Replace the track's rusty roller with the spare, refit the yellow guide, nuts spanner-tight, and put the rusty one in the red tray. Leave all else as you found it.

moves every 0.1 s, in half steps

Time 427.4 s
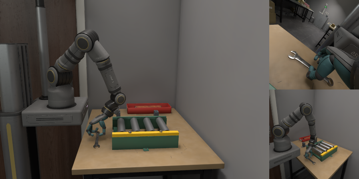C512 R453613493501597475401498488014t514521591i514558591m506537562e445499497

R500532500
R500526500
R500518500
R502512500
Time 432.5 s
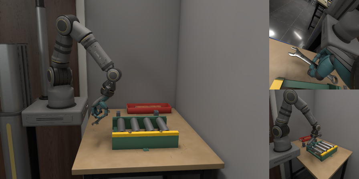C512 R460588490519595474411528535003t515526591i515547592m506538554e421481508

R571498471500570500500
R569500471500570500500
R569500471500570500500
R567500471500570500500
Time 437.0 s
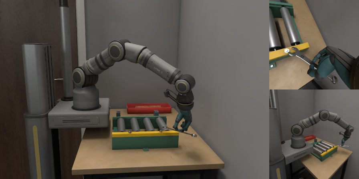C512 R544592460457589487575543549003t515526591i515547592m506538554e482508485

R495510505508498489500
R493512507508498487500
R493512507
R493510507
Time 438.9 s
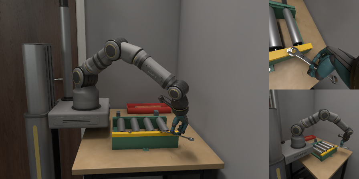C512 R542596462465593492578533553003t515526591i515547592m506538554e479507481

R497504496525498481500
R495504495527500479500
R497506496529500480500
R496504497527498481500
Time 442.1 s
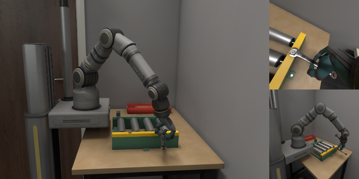C512 R526598459462588528587544477007t515526590i515553593m506538554e473496488

R463500505501550504500t499495500i500503498m500500501
R463500507500550502500t499498500m500499504
R464500509500550500500t499500500i500500498m500500505
R464502511500550500500m499500505
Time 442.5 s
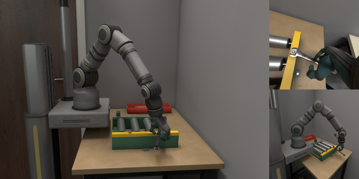C512 R521598461471588538577545455013t514523591i514560592m506537558e471492491

R466502514500550500500t500501500i500495499m499500505
R466502516500550502500i500493499
R465502520502550502500i500492499
R467502522502550502500i500491498
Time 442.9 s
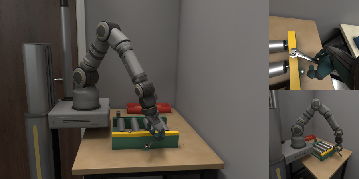C512 R517598463482588544562545436012t515524591i514560592m505537562e468489495

R469502524502550502500i501490498
R470502526502550502500i501490498
R470502530502550500500i501489498
R471502532502550500500i501489498
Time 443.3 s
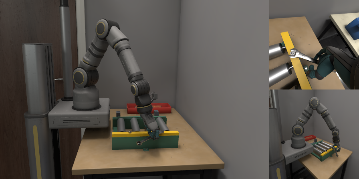C512 R515598466495588547543545422011t515524591i514559592m505537562e467486500

R473502533500548500500i501488497
R480504528500534502500i501487497
R485504522502520502500
Ri502486496
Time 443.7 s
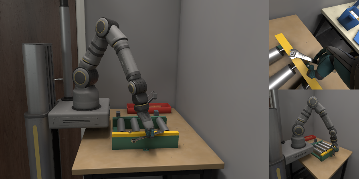C512 R513598468504588547528544415011t515524591i514558592m505537562e466485505

hold
Ri502486495
Ri502486495
R490502517502508502500i502486495
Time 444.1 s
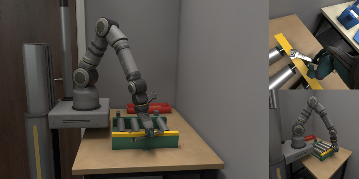C512 R513598468504588548528545415010t514524591i514557592m505537562e466485505

R487502524502520502500i502486495
R483502534500532502500i502486495
R483502540500540502500i502485495
R484502542500542502500
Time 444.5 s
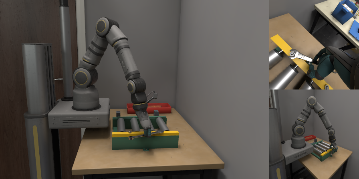C512 R512598470511588546516544412010t514524591i514557592m505537562e466484508

R486502543502544502500
R489504539502536502500i503485494
R492504531502524502500i503484494
Ri503484493
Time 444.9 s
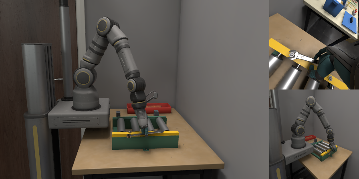C512 R511597473520588543496545411011t514524591i516558593m505537562e466484513

Ri502483493
Ri502482493
Ri501481492
R495504524
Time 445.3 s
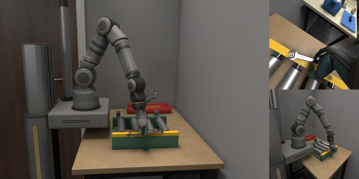C512 R511598474521588543495545411010t514524591i514556592m505537562e466484514

R495504526502504502500
R495502526500510500500i503482492
hold
hold
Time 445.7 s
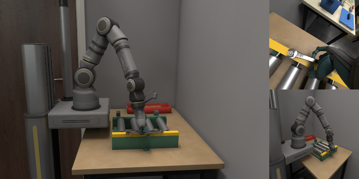C512 R510598475523588542491545411009t515524591i526554592m505537562e466483515

Ri494483492
hold
hold
R497504520502498502500
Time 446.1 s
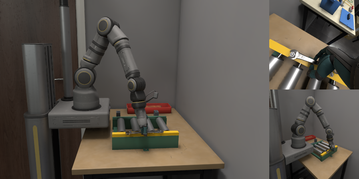C512 R511598475523588542491545411009t515524591i515555591m505537562e466483515

Ri504483492
hold
hold
R497502508500474502500
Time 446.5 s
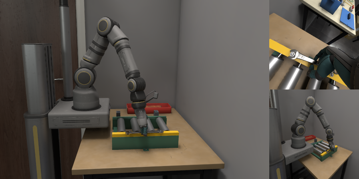C512 R511598475523588542491545411009t514524591i515554591m505537562e467484515

R498502498500450502500t500498500i503486494
R499502490498436502500i502486494
R504502486494438499500i501489495
R506502489484452498500
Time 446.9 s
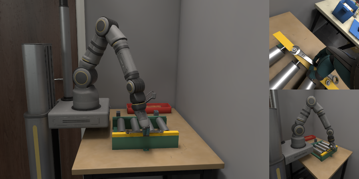C512 R511598473509588546519544412008t514522591i516548589m505537562e466484509

R505502493474466497500i500494497
R503504496466482495500i498498498
R502506500462492497500i497501499m500500501
R502506502464500497500i496503500
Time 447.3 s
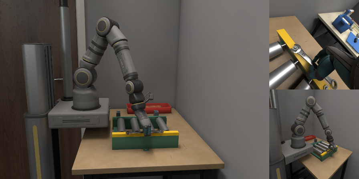C512 R511599472506595531528528408007t515522591i516547588m505537562e466484512

R504502503470502498500i495504501
R504498501480502499500i494504501
Ri496506502
Ri498505502
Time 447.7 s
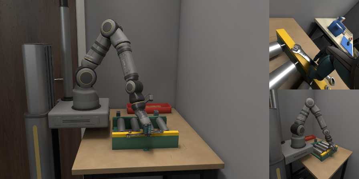C512 R511600472507598521528518406010t515522591i515553590m505537563e470486522

Ri499504501
hold
Ri500501500
R500502500
R498504500500504500500
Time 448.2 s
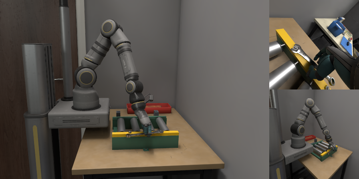C512 R511600471507598520528517405012t514522591i514557591m505537563e470486522

R496504497500506500500
R496502497500506500500
hold
hold
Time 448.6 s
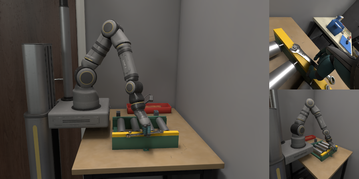C512 R511600471508598520525517405012t515522590i514557591m505537563e471486523

R500500500500502500500
Rt500503500i500497500
Rt500505500i500495500
hold
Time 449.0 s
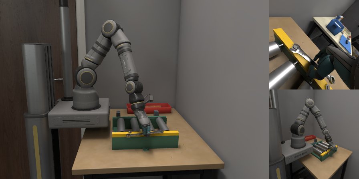C512 R511600471508598520524517405010t515523591i515555592m505537563e471486523

Rt500499500i501495500
Ri501495500
Ri501495500
Ri500495500
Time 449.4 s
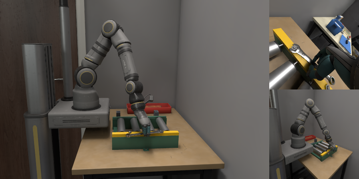C512 R511600471508598520524517404008t515523590i516549592m505537563e471486523

Rt500502499i500499499m500500499
Rt500505499i500498498m500500497
Rt500506498i501497497
Rm500500497
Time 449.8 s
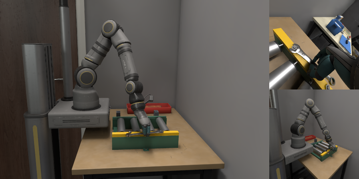C512 R511600471508598520524517405004t515526590i516547591m505537560e471486523

Rt500503499i500497499m500500497
hold
Rm500500497
hold
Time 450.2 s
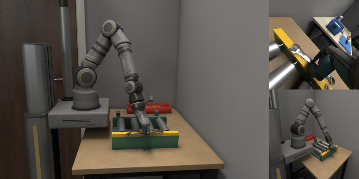C512 R511600471508598520524517405004t515526590i515548591m505537557e471486523

hold
R500500498
R498498498
R497496496
R493494495
